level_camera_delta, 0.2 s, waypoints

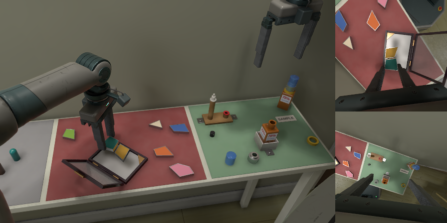R 327 439 705, 0 100 0, 94 0 34, 128. L -177 662 582, 0 100 0, -32 0 -95, 46. Camera 1489, 1 68 73, 100 -2 0

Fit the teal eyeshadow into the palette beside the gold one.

R500500500 L500503500500500500496
